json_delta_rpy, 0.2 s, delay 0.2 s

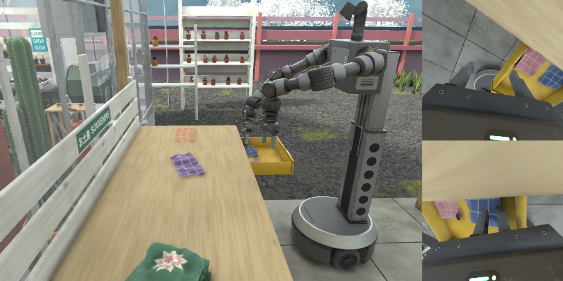R 621 -152 740, 13 45 -88, 5 -89 -45, 18. L 582 304 913, 0 0 -100, 30 -95 0, 79. Base. Camera 944 1748 1486, -4 -93 -36, -100 4 0

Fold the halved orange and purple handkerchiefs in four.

{"right": {"position": {"x": -0.7, "y": -0.1, "z": 29.1}, "rotation": {"roll": -4.6, "pitch": 0.5, "yaw": -0.5}, "grip": 0.28}, "left": {"position": {"x": -0.3, "y": 0.1, "z": -0.1}}}
